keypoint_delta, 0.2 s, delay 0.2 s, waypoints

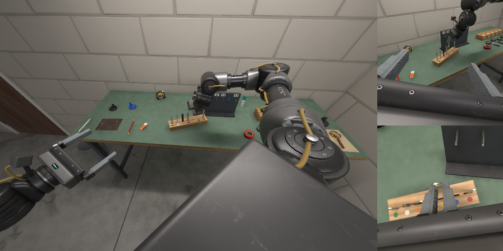R 37 510 623, -15 77 62, 97 0 24, 11. L -286 338 229, 53 12 84, 79 29 -54, 110. Camera 642, 0 74 68, 100 0 0

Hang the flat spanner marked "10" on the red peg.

R560503539544500511524500497 L500500500
